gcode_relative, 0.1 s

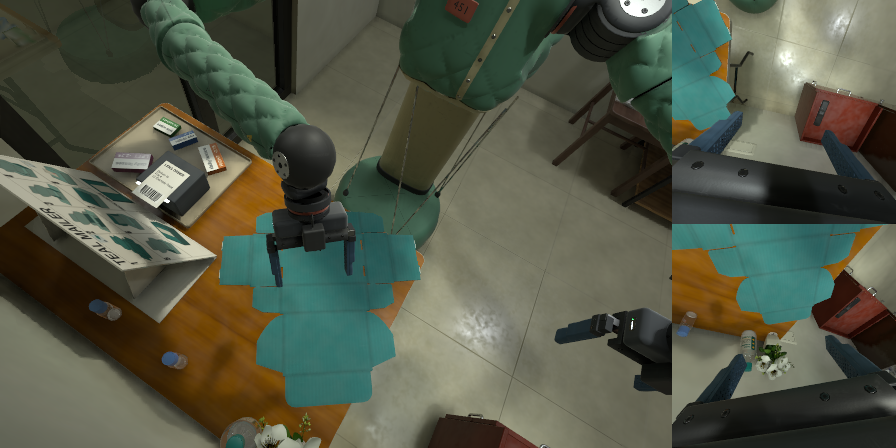R 791 -4 1010, 38 38 -84, -67 74 3, 110. L 700 424 1097, 0 0 -100, 0 100 0, 110. Base. Camera 966 65 1565, -44 -14 -89, -51 85 12

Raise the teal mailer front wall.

T1 G91 G1 X-6.4 Y-6.5 Z-7.7 A-2.4 B3.8 C-1.9 S110.0
